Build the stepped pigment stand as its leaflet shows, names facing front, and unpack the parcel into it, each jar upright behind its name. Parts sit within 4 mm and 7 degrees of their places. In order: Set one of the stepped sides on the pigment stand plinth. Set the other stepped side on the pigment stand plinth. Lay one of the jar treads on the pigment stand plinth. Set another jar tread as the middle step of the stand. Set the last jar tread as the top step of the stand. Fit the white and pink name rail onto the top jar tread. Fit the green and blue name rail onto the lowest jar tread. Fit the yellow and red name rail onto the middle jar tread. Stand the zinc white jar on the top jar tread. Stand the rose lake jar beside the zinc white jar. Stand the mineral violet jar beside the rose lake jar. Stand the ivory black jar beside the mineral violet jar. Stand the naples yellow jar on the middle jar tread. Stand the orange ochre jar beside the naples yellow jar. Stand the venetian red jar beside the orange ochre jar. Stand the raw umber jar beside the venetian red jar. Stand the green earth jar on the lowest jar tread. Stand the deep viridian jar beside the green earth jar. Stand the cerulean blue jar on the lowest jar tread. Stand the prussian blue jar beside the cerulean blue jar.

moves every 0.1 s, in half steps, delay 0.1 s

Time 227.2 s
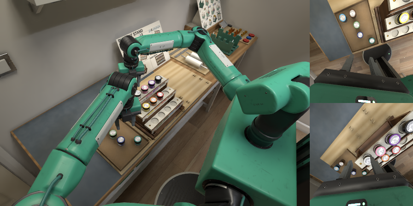C548 R479659409501600499597499525056e557612454 L480653345500600500594500533048e454605252

R432528430500508500500e422504443 L449508408e511522401
R434534431499508502500 L449510408e516528402
R435540434499508502500 L452512410e520532407
R438546436501506503500 L455512416e522530418
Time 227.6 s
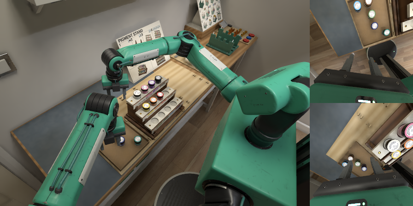C548 R466665395502600499598499520056e544613445 L469654327500600500595500533048e457609235

R446560443501506503500 L465512434
R454572456 L476512455
R472584473500504500500 L489508479
R487588490 L499506497
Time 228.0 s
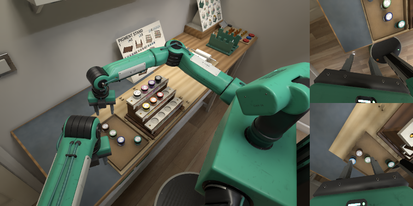C548 R452680381501600500599499515056e530622431 L460658311500600500594499533048e462615219

R498572499499500502500
R502550501 L503500502
R504528500
R504512500
